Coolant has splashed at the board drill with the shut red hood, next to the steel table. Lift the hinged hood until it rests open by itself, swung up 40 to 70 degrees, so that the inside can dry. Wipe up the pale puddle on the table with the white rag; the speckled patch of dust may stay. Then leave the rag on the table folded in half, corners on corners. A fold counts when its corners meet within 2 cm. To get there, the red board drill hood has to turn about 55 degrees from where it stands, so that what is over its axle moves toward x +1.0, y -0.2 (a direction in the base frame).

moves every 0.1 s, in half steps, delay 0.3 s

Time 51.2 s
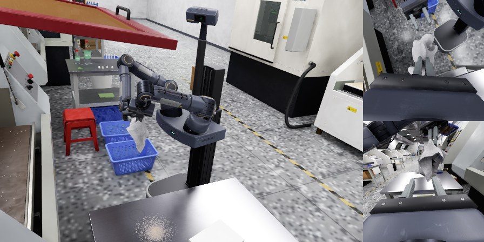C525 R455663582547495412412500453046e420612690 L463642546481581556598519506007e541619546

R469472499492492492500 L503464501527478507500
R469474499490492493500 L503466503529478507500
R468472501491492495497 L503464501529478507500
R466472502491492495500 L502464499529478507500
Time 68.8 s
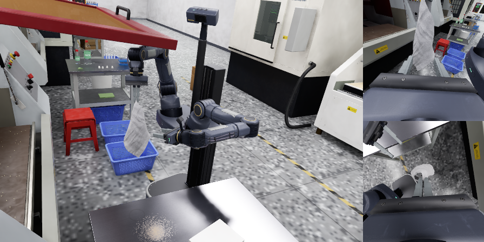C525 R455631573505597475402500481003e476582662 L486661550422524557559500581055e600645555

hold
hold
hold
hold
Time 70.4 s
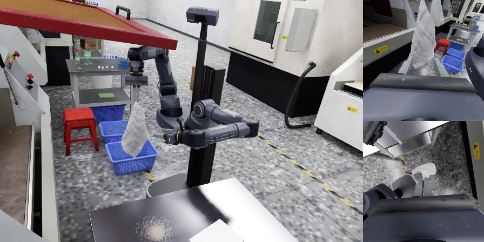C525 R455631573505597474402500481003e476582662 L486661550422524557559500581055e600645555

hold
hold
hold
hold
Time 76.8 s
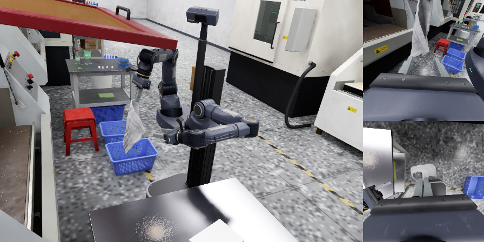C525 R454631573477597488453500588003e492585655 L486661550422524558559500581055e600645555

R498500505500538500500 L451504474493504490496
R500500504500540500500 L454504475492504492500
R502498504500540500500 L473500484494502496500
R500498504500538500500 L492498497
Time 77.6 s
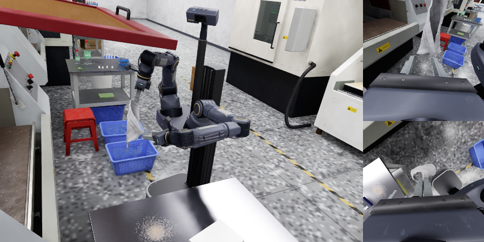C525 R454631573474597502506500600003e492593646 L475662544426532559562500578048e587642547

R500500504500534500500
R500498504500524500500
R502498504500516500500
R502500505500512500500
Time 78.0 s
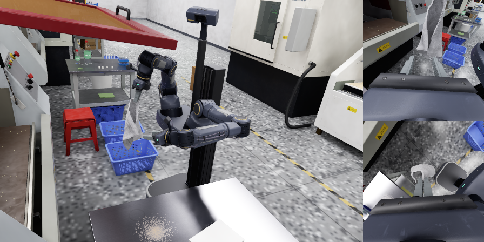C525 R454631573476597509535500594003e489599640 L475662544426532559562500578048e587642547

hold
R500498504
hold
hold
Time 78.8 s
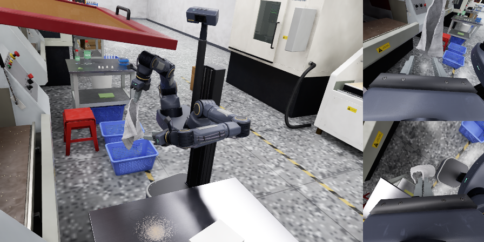C525 R454631573476597511541500591003e487601638 L475662544426532559562500578048e587642547

hold
hold
hold
hold
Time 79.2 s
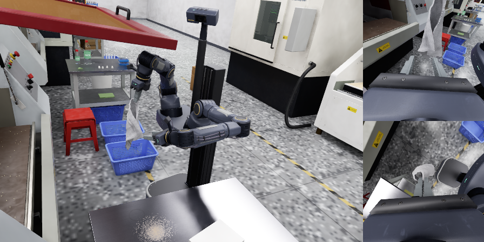C525 R454631573476597511541500591003e487601638 L475662544426532559562500578048e587642547

hold
hold
hold
hold
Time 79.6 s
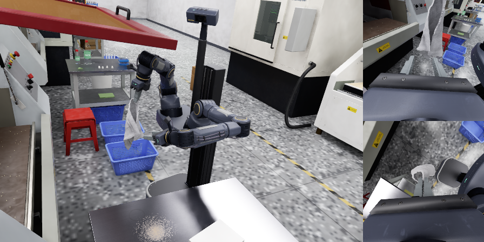C525 R454631573476597511541500591003e487601638 L475662544426532559562500578048e587642547

hold
hold
hold
hold
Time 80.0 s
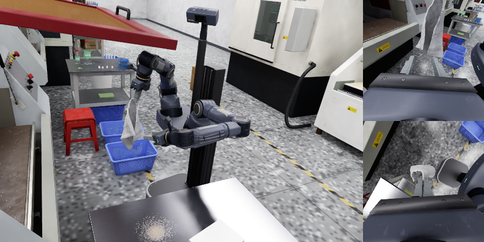C525 R454631573476597511541500591003e487601638 L475662544426532559562500578048e587642547

hold
hold
hold
hold
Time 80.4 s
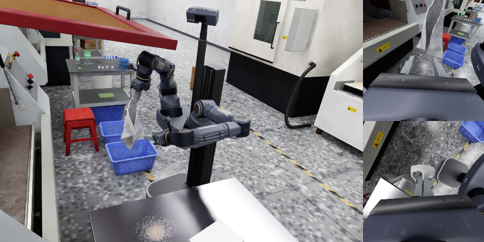C525 R454631573476597511541500591003e487601638 L475662544426532559562500578048e587642547

hold
hold
hold
hold
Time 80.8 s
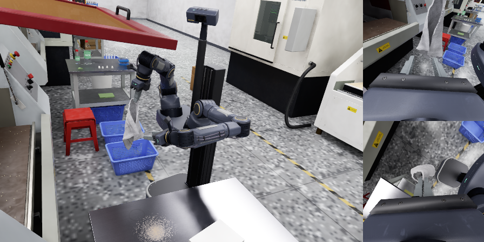C525 R454631573476597511541500591003e487601638 L475662544426532559562500578048e587642547

hold
hold
hold
hold
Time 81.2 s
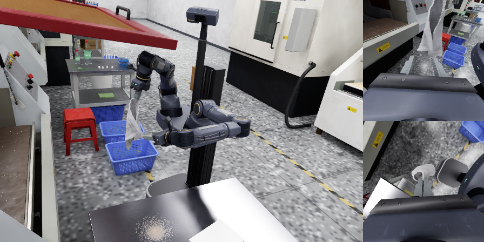C525 R454631573476597511541500591003e487601638 L475662544426532559562500578048e587642547

hold
hold
hold
hold
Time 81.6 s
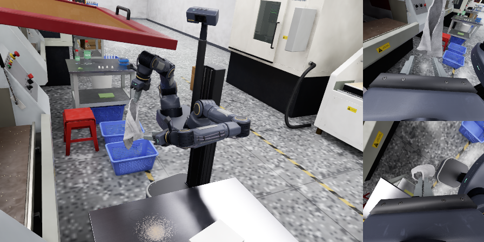C525 R454631573476597511541500591003e487601638 L475662544426532559562500578048e587642547

hold
hold
hold
hold
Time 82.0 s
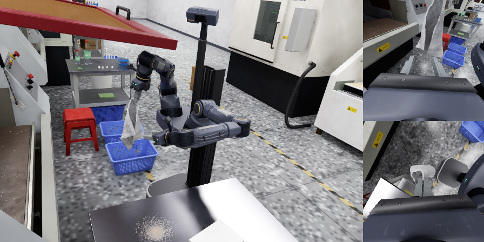C525 R454631573476597511541500591003e487601638 L475662544426532559562500578048e587642547

hold
hold
hold
hold
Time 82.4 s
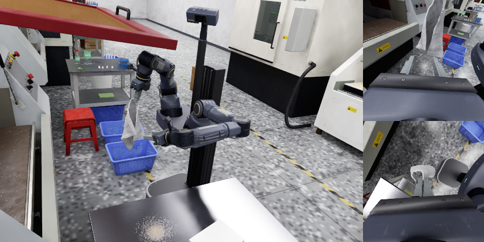C525 R454631573476597511541500591003e487601638 L475662544426532559562500578048e587642547

hold
hold
hold
hold
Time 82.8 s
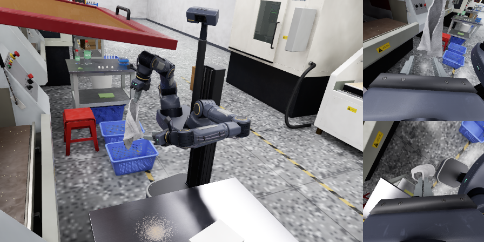C525 R454631573476597511541500591003e487601638 L475662544426532559562500578048e587642547

hold
hold
hold
hold
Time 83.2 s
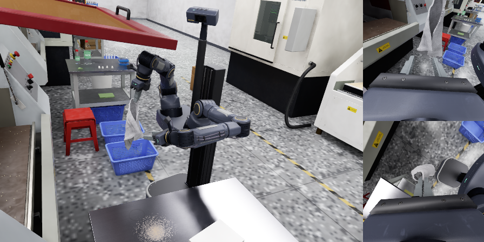C525 R454631573476597511541500591003e487601638 L475662544426532559562500578048e587642547

hold
hold
hold
hold
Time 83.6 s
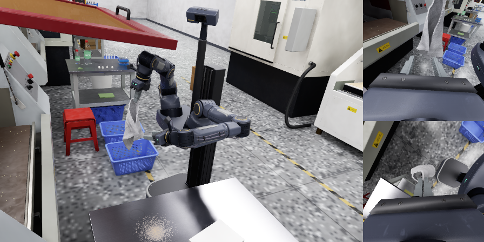C525 R454631573476597511541500591003e487601638 L475662544426532559562500578048e587642547

hold
hold
hold
hold
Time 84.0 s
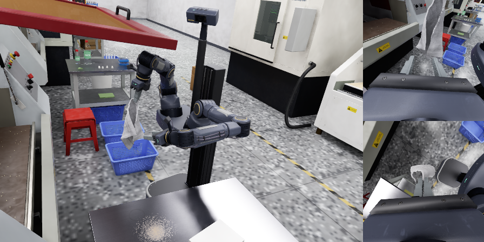C525 R454631573476597511541500591003e487601638 L475662544426532559562500578048e587642547

hold
hold
hold
hold
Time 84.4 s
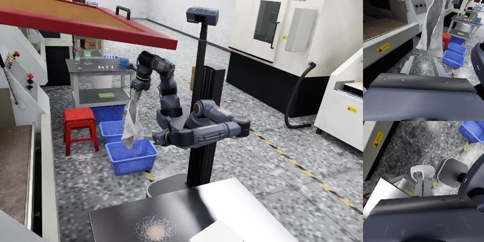C525 R454631573476597511541500591003e487601638 L475662544426532559562500578048e587642547

hold
hold
hold
hold
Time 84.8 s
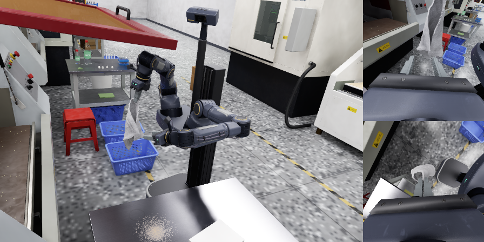C525 R454631573476597511541500591003e487601638 L475662544426532559562500578048e587642547

hold
hold
hold
hold
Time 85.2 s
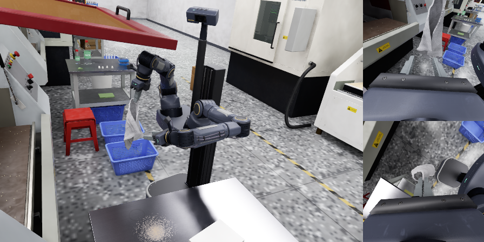C525 R454631573476597511541500591003e487601638 L475662544426532559562500578048e587642547

hold
hold
hold
hold
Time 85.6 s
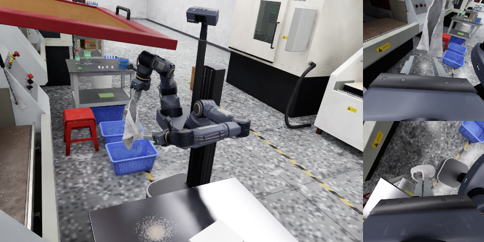C525 R454631573476597511541500591003e487601638 L475662544426532559562500578048e587642547

hold
hold
L480508533500492500504
L455518562503482501507
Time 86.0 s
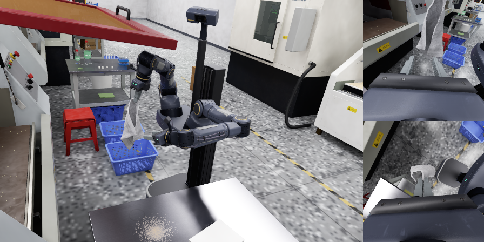C525 R454631573476597511541500591003e487601638 L475662544426532559562500578048e587642547

L448520569503480503500
L450518564502482504508
L452516554501486502500
L452516545501490502500
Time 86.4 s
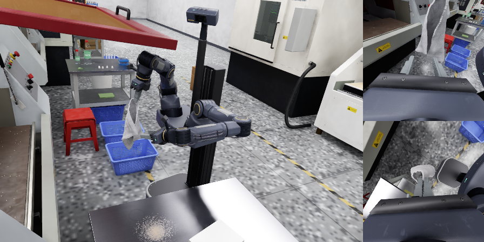C525 R454631574476597511541500591003e487601638 L467666553420530552554499584055e588642548

L454516534
L461514526
L475506518
L492500508
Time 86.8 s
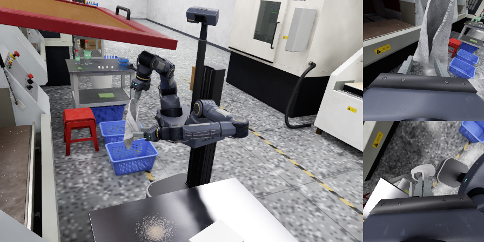C525 R454631574476597511541500591003e487602638 L457670563416529546547499588056e583643546

hold
L501498502500500500460
L501498502500500500460
L501498502498500501460
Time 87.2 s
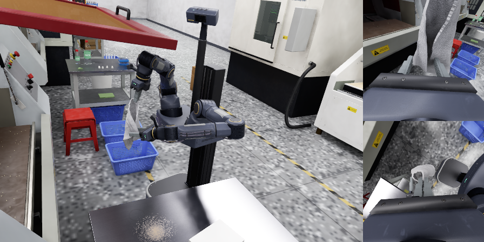C525 R454631573476597511541500591003e487601638 L453671565416529546548499588056e580643544

hold
L502498504500500500460
L500498504500500500460
hold
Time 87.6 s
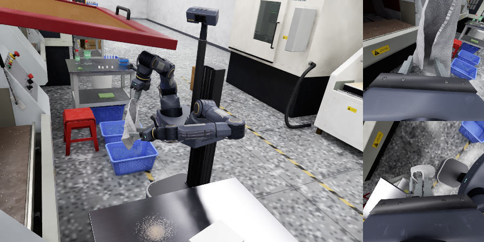C525 R454631574476597511541500591003e487601638 L453671565416529546548500588033e580643544

hold
hold
hold
hold
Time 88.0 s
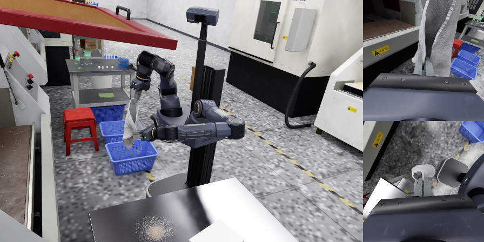C525 R454631573476597511541500591003e487601638 L453671565416529546548500588003e580643544

hold
hold
hold
hold
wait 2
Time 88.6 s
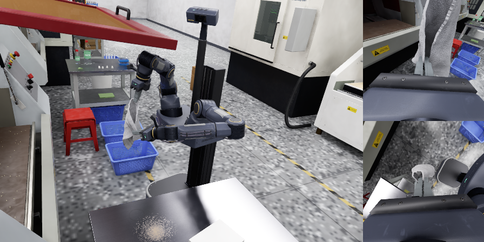C525 R454631573476597511541500591003e487601638 L453671565416529546548500588003e580643544

hold
hold
hold
hold
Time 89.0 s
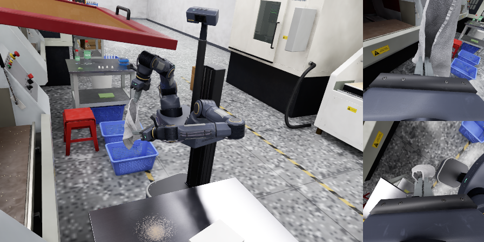C525 R454631573476597511541500591003e487601638 L453671565416529546548500588003e580643544

hold
hold
hold
R517502495497486503500 L524494485495504494500
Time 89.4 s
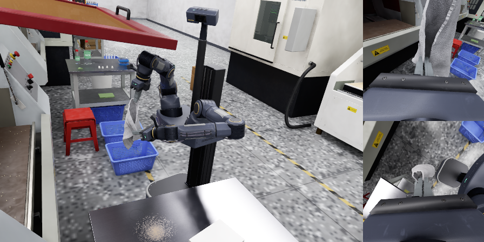C525 R454631573476597511541500591003e487601638 L453671565416529546548500588003e580643544

R534506483494472505500 L546488466489506490500e526472515
R545504478492466506500 L556484460488508488500
R541504475494464505500e542490512 L553486461488508488500
R540504476494464507500e540492511 L551486462486508489500
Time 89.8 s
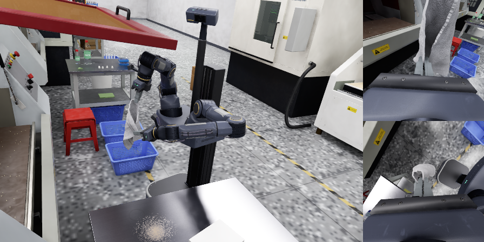C525 R459632571473596505528503596003e492599640 L460669560419535546550502587003e583640546

R540506476492464508500e537488514 L553486461486508489500
R540504476492464506500 L553486461488508488500
R541506475494464505500 L553484461487508486500
R541506475494464505500 L551486462485508487500
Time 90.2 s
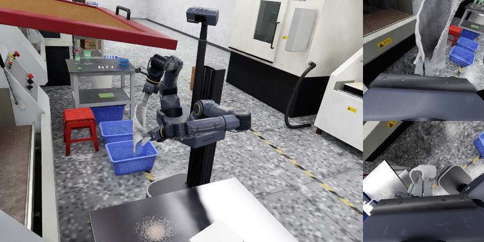C525 R467633565469595494505508600003e501596644 L470667552424545547555505584003e588632550

R542504477494464505500 L553486461486510489500
R544504476492464506500 L555484460488510488500
R544504476492464506500 L555486460488508488500
R542504477494464505500 L553486461486508489500
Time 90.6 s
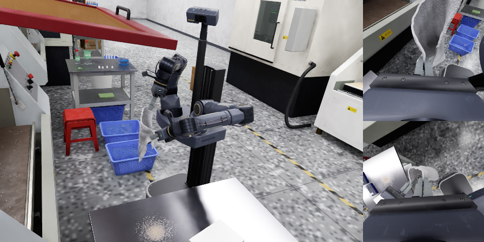C525 R476635559468593481478512597003e506594647 L482664542432557546560507580003e590626553

R542504477494464505500 L552486459488508488500
R542506477494464507500 L552486459488508488500
R544506476492464508500 L555486460485510487500
R544508476492464506500 L555486460485510487500
